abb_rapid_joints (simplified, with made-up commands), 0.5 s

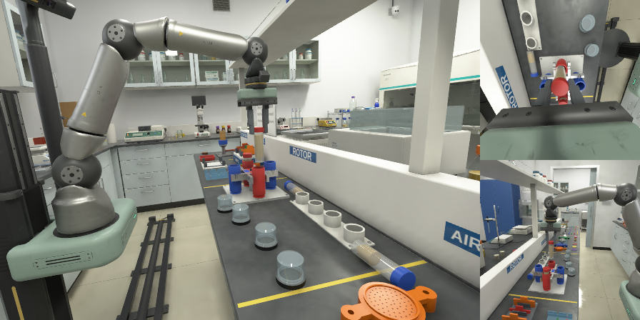R joints -7 20 -15 83 5 77 79, 563 -39 226, 1 0 -100, -100 -4 -1, 33. Torso joints 446. Camera 342 -735 283, 22 96 -20, 97 -23 -5
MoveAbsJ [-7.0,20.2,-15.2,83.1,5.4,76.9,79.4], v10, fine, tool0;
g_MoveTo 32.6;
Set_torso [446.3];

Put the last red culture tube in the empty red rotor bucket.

MoveAbsJ [-8.2,19.5,-15.3,85.2,5.1,75.5,82.6], v30, fine, tool0;
g_MoveTo 26.6;
